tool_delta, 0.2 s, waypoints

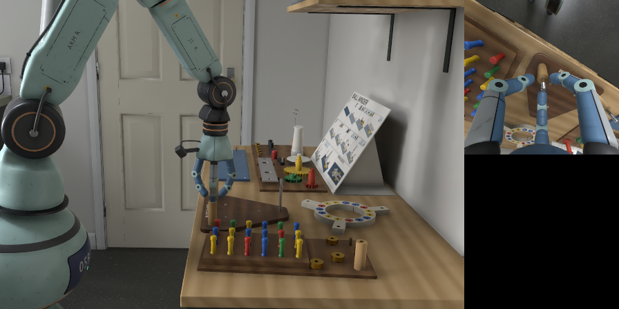R -38 390 1127, -2 100 2, 0 -2 100, 30, tips 0 -22 147, 21 12 147, -19 12 146. Base. Camera 485, 0 25 97, 100 -2 0

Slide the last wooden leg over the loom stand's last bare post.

R484490466500500500506t500496500i502501500m497502500 B500500500
